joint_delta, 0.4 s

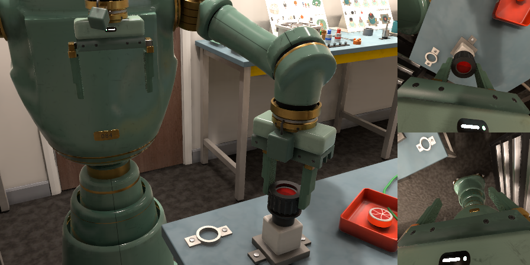R joints 127 10 -97 111 144 -95 126, 348 20 239, 0 0 -100, 0 -100 0, 110. L joints 72 32 -49 81 118 -142 -146, 573 252 115, 0 0 -100, 84 54 0, 51. Torso joints 287. Camera 1022 -23 453, -87 26 -42, 28 96 0

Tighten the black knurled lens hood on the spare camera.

L501499497502498499503513
